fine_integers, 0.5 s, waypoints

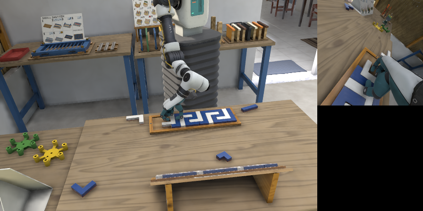R 457 -377 841, 4 -1 -100, -31 -95 -1, 17, tips 17 25 107, 17 69 108, 7 44 68, -10 41 61, -22 40 55. Base. Camera 1357 -795 1536, -80 31 -52, 41 91 -8
45734,-37733,84074,31019,-4923,676,1657,1730,2504,10660,1700,6886,10760,668,4435,6824,-981,4107,6099,-2177,3999,5483,0,0,0

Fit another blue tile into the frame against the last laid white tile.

45751,-37737,86682,31022,-4924,671,1617,1686,2505,10638,1671,6910,10795,619,4382,7341,-973,4062,6562,-2114,3879,5888,1,-4,0
